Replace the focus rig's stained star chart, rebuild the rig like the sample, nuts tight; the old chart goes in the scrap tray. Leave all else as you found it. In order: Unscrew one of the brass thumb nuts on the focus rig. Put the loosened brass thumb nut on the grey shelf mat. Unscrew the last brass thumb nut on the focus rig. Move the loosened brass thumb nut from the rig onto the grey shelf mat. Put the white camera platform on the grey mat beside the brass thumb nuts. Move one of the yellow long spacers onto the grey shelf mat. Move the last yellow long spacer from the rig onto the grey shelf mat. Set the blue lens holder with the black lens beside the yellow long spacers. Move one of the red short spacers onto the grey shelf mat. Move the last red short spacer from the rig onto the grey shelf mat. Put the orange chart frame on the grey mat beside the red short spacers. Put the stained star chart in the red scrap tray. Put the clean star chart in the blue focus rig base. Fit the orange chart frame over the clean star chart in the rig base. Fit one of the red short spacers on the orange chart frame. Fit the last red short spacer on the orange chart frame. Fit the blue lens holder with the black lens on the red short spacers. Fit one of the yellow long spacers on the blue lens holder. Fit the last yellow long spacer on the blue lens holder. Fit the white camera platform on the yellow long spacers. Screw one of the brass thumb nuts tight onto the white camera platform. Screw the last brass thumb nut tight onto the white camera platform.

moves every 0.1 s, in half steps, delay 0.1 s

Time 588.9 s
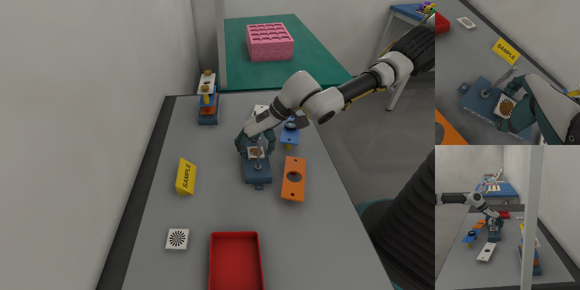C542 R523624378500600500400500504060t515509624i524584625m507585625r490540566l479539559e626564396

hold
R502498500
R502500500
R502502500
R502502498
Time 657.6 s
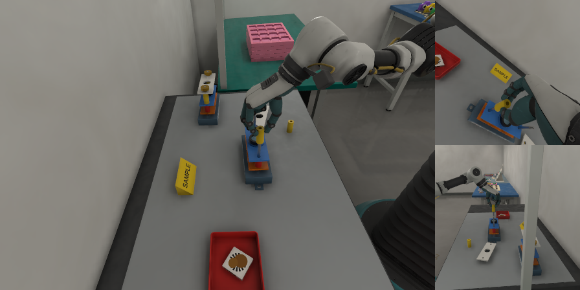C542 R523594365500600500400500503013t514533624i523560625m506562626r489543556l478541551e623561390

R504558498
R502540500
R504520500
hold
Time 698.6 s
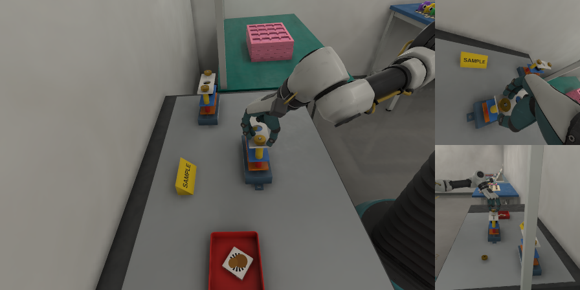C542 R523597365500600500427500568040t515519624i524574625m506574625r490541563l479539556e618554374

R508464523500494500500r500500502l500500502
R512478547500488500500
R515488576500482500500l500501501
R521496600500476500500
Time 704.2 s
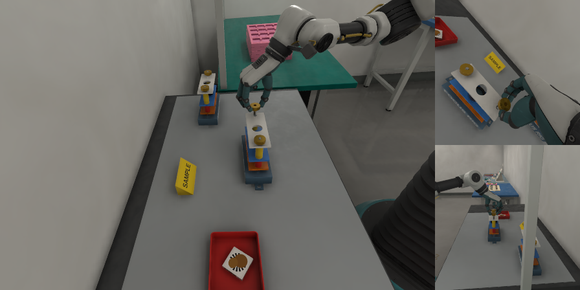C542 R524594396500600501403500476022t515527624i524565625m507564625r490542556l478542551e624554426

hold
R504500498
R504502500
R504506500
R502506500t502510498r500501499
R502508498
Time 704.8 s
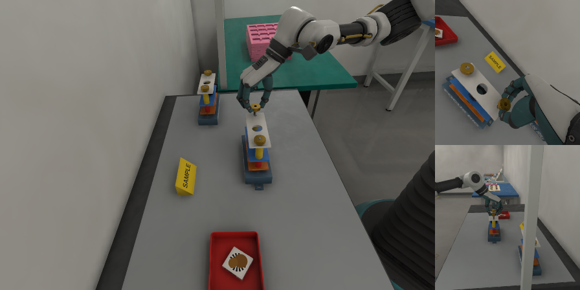C542 R524595397500600501403500476022t515527624i524565625m507564625r490542556l478542551e624554426

R502506498
R502506498
R502506500
hold
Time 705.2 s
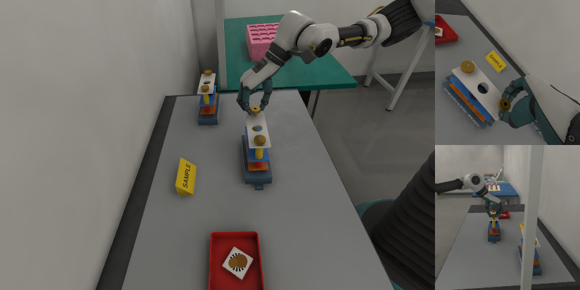C542 R524597396500600501403500476022t516528624i524565625m507564625r490543556l478542551e625555426

hold
R504496498
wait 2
R502496498500498500500t501505499i499497499m500498499
R502496498500496500500t500499500i500499500m500499500
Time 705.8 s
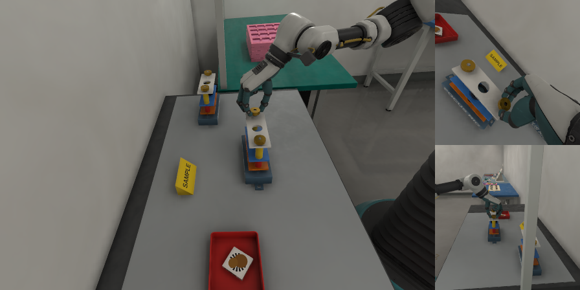C542 R524598397500600501403500476022t516528624i524565625m507565625r490543556l478542551e625555426

R502496498500498500500t500498500i500502500m500502500
R505496492500502500500t500499500i500501500m500501500
R509496461t500498500i500503500m500503500
R518496435t500496500i500504500m500504500
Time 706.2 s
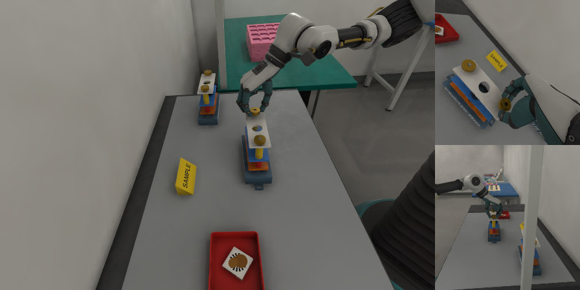C542 R524598395500600501403500476027t515526624i524567625m507568626r490543556l478542551e625556424

R529498468t500497500
R531498533m500503500r500499502l500500502
R509498585r500498506l501498505
R475496596r500499505l500498503
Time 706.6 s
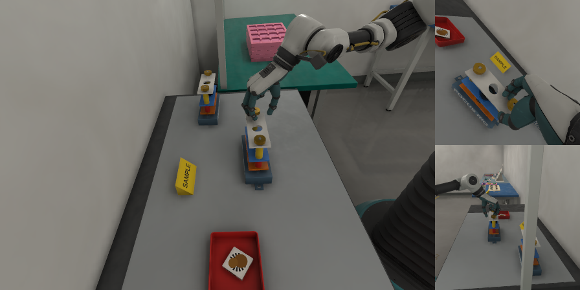C542 R528598395499600500403499475038t515523624i524571625m508580627r490542558l478541553e628555429

R450500568m498490498r500499503l500499502
R442500517500502500500i497492499r500500502l500500502
R463494444i499497500m500499500r500500502
R494494405r500500503
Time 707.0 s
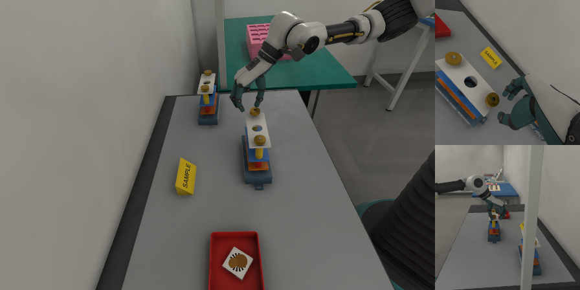C542 R519598401500600500403500476033t515522624i524570625m507570625r490541562l478540556e621553424

R534496407l500500502
R560496431r500500502
R559494491t513513500i500501500r500500502
R541498554t503504500
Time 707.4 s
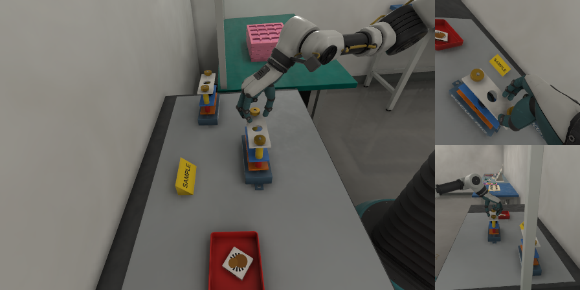C542 R527598389499600500403499476033t515522624i524570626m507570625r490541565l478540558e627558421

R502498593t500501500r500499501
R467498595l501499501
R446500559m497489498
R446498501i498493499m499497499
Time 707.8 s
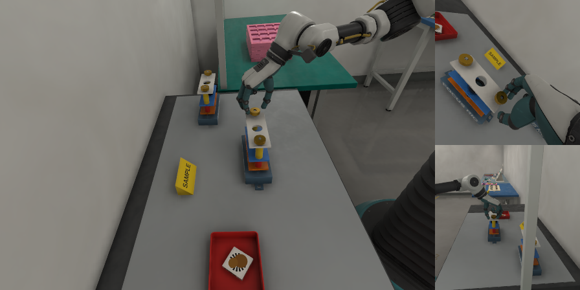C542 R523599404500600500403500476034t515523624i524572626m507571626r490540566l478539559e625552431

R470494435
R503494400i500499500l500500501
R540496411
R561496439t512505500
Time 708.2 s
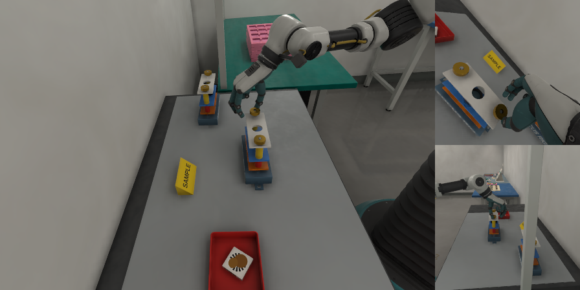C542 R522599392500600500403500476042t507514624i523570626m506570625r490540566l478539560e623556418

R556496507t511512500
R537498563t502503500
R496496594
R464498593
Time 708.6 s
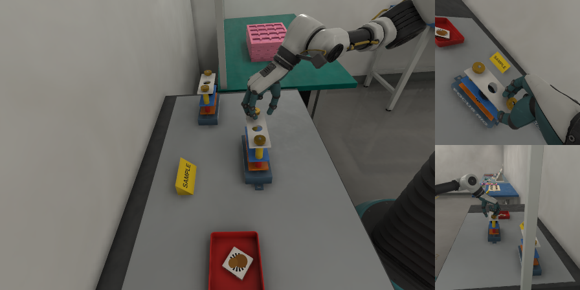C542 R528598396499600500403499475038t516524624i525573626m507580627r490540566l478539560e628555430

R445500551t499499500m499489498
R449498489m500497500
R474494425m500499500
R509496398m500501500
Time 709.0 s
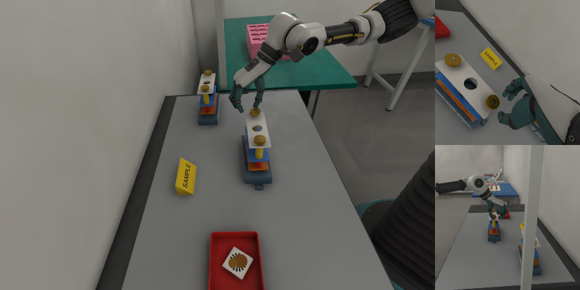C542 R519599399500600500403500476033t513522624i524571626m506570625r490540566l478539560e621553422

R546496416
R563494449t513508501
R552496521t508509499
R528498573t502502500
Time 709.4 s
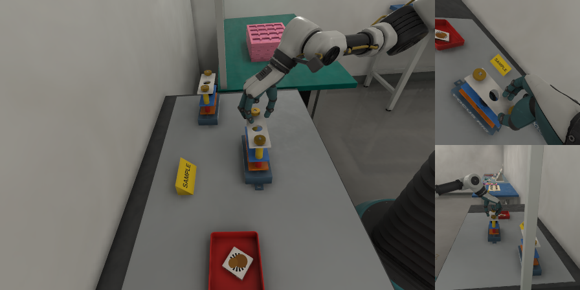C542 R528598390499600501403499476033t516523625i524571626m506570625r490540566l478539560e627558423

R490498593t499500500
R460500589
R446500541m499491498
R450496477m500498500
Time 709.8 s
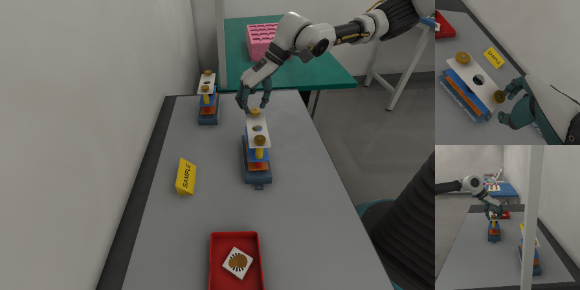C542 R522599404500600500403500476033t515523625i524571626m506571625r490540566l478539560e624552430

R481494418
R517496399
R551496420t504501500m500501500
R564494457t516507501
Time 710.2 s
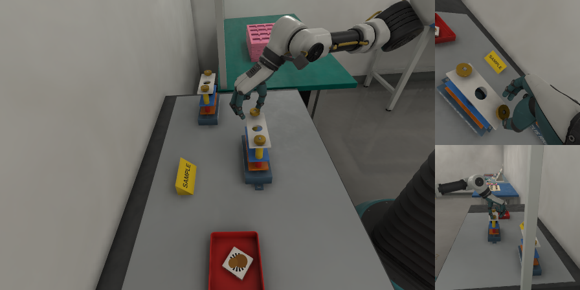C542 R523599390500600500403500476039t509517625i524571626m506570625r490540566l478539560e623557418

R550496528t508507500
R521498578t502502500
R482498595t499500500
R454500582m498492499
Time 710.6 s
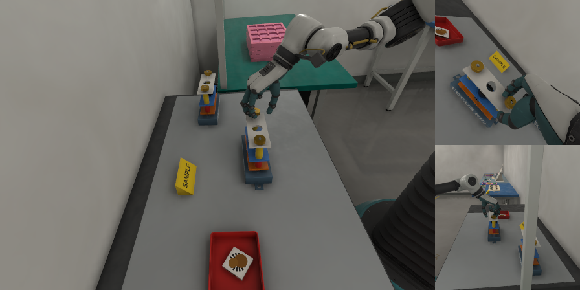C542 R527598398499600500403499475039t516523625i525577626m507577626r490540566l478539560e627554431

R445500529m499492499
R455494464i499497499m500498500
R489494415
R523494402m500501500
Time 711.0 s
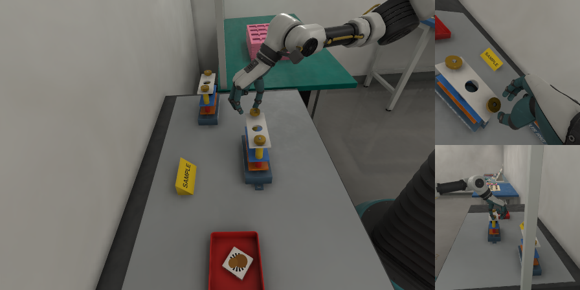C542 R519599398500600501403500476035t509520624i523570625m506570626r490540566l478539560e621554421

R553496424t506503500
R561494469t514511500
R546500542t504506500
R517498586t501501500
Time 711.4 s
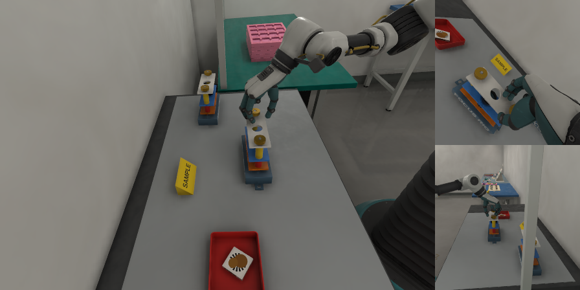C542 R528599391499600501403500476032t516523624i523570625m506571626r490540566l478539560e628558424

R478496584t499500500
R458500565t499499500
R467498531m500495499
R485494509
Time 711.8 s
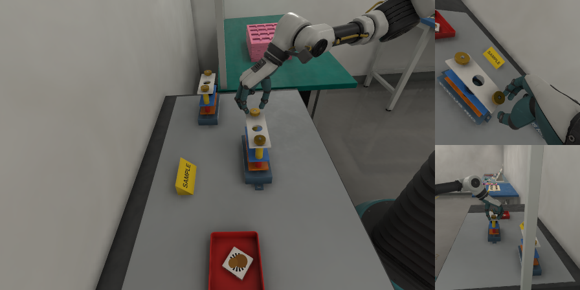C542 R522599403500600500403500476033t516523625i523571625m506571626r490540566l478539560e624552429

hold
Rm500501500
Rm500501500
R491498487
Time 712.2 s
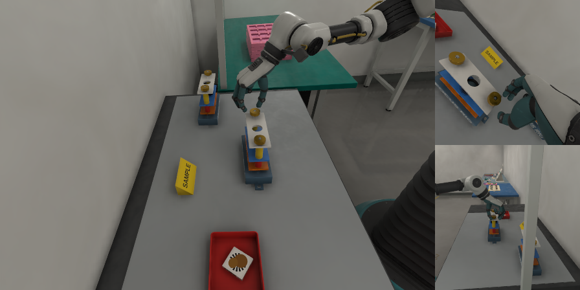C542 R522599403500600500403500476033t516523625i523571625m507571626r490540566l478539560e624552429

R475498466
R482498436
R512496411
R545496422
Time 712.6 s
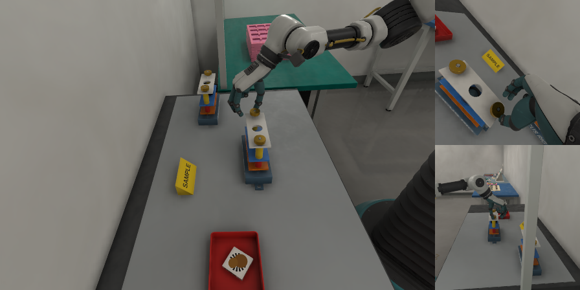C542 R520599395500600501403501476041t503515624i523571625m507571626r490540566l478539560e622555419

R564496459t514509500
R552498529t507508499
R523498582t501502500
R484496593
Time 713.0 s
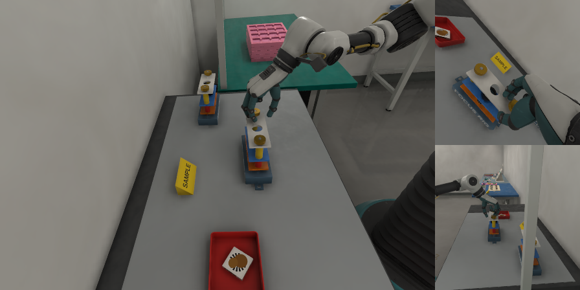C542 R528599394499600500403499475035t517524624i523571625m508578627r490540566l478539560e628556428

R451498580m498492498
R446500525m499493498
R458494456t499500500m500498500
R492496411
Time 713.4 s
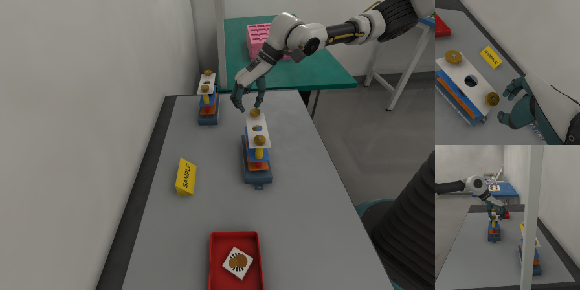C542 R519599401500600500403500476032t516523625i523571625m506570625r490540566l478539560e622553424

R531496402m500501500
R556496431t509504500m500501500
R561494485t514511500
R542498552t504504499
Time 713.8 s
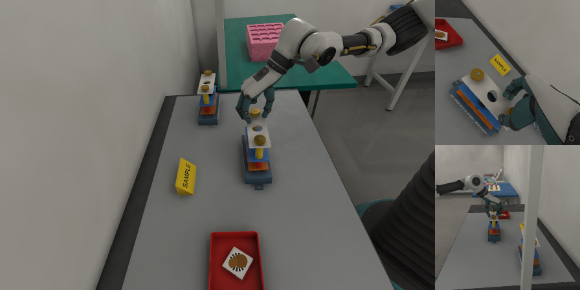C542 R527599389499600500403500476033t515522624i523571625m506571625r490540566l478539560e626558421

R506498593t500501500
R468498592t499499500
R444500561i500499500m498490498
R448496497i499493499
